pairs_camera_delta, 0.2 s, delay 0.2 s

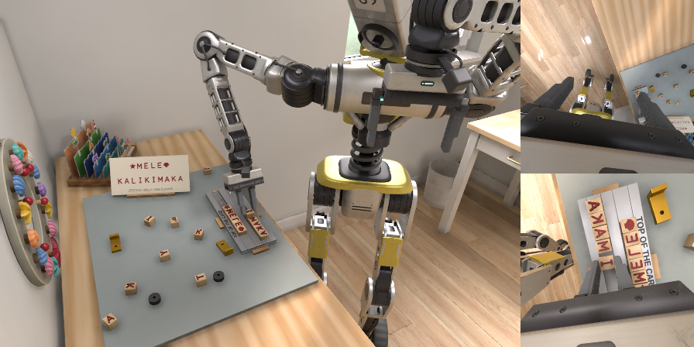R -36 108 1136, 15 96 22, -90 23 -37, 25. L 247 -54 622, -1 84 54, -99 -9 13, 110. Base. Camera 766, 0 -84 -54

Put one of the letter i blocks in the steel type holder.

R: position x=+2 y=+10 z=+0 rotation rx=+0.0 ry=-0.4 rz=-0.3 grip=-24 | L: position x=+0 y=+0 z=+0 | base forward=+0 left=+0 turn_left=+0.0
